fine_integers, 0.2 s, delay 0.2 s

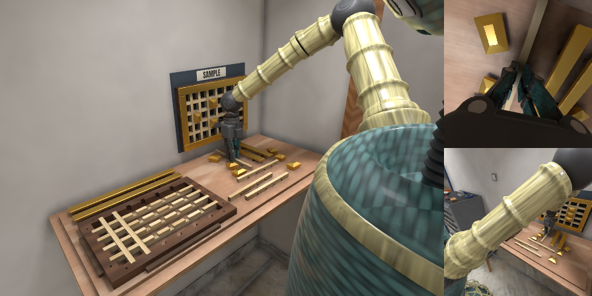R 672 -511 42, -1 0 -100, -24 -97 0, 11. Camera 96 335 533, 55 -73 -41, -81 -59 -3
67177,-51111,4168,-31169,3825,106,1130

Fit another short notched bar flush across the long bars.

67126,-50768,7119,-31178,3818,99,0
